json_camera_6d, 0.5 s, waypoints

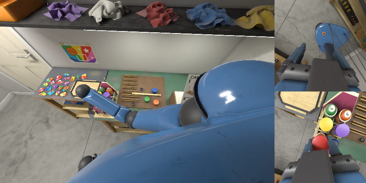R -325 52 752, -14 24 96, 90 -37 23, 48. L -261 494 701, 0 53 85, 86 -43 27, 94. Base. Head -28 58. Camera 1741, 0 -53 -85
{"right": {"position": [-0.325, 0.052, 0.752], "rotation": [-0.411, -0.897, 0.162, 0.900, -0.371, 0.229], "gripper": 0.048}, "left": {"position": [-0.261, 0.494, 0.701], "rotation": [-0.511, -0.728, 0.457, 0.860, -0.432, 0.272], "gripper": 0.094}, "base": [0.000, 0.000, 0.000], "head": [-0.487, 1.012]}

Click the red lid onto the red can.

{"right": {"position": [-0.328, 0.061, 0.763], "rotation": [-0.411, -0.897, 0.162, 0.899, -0.369, 0.235], "gripper": 0.046}, "left": {"position": [-0.260, 0.494, 0.701], "rotation": [-0.511, -0.728, 0.457, 0.860, -0.432, 0.272], "gripper": 0.094}, "base": [0.000, 0.000, 0.000], "head": [-0.489, 1.011]}
